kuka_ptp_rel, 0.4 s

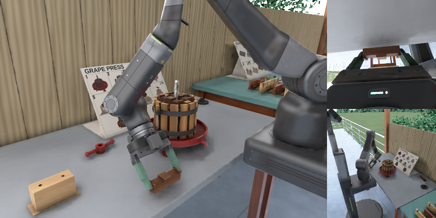R joints -49 62 82 34 69 -150, 279 352 45, -67 4 -75, -6 -100 0, 97. Torso joints 491. Base. Camera -105 741 440, 67 -67 -34, -70 -71 2

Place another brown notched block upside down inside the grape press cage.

PTP_REL {A1 -0.56, A2 -1.71, A3 1.26, A4 -0.31, A5 -2.41, A6 1.30}
GRIP(87.4)
